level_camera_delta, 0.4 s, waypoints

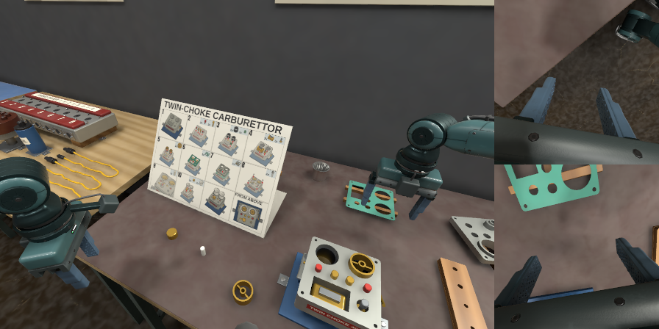R 346 413 375, -1 100 1, 91 1 -42, 96. L -308 412 224, 0 100 0, 23 0 -97, 54. Base. Head 0 37. Camera 518, 0 60 80, 100 0 0

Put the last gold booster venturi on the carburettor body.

R500500500 L647527496 B500500500
